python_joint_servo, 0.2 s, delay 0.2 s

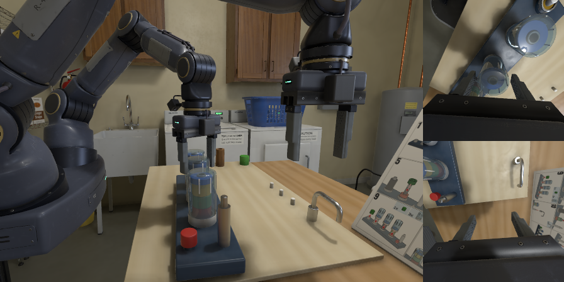R joints -10 43 -40 62 7 75 74, 571 -362 204, 0 0 -100, 100 -9 0, 72. L joints -36 57 14 78 -29 64 -1, 424 -140 131, 0 0 -100, 89 45 0, 72. Torso joints 571. Base. Camera 315 -646 280, 27 95 -17, 96 -27 0
right.servo_j([-0.168, 0.744, -0.692, 1.087, 0.127, 1.306, 1.288])
right.gripper.move(0.072)
left.servo_j([-0.624, 0.990, 0.244, 1.369, -0.505, 1.108, -0.019])
left.gripper.move(0.072)
torso.move(0.571)
base.move(0.000, 0.000, 0.000)

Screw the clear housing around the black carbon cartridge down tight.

right.servo_j([-0.167, 0.746, -0.692, 1.089, 0.128, 1.301, 1.288])
left.servo_j([-0.741, 0.982, 0.052, 1.366, -0.337, 1.068, 0.808])
torso.move(0.572)
